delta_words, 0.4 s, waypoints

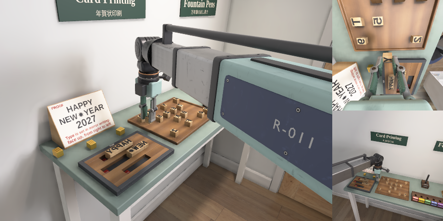R -44 363 682, 0 100 1, 80 1 -60, 23. Base. Camera 434, 2 44 90, 100 -5 0

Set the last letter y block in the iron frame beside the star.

R left 39 near 114 cw 1 close 23 B500500500
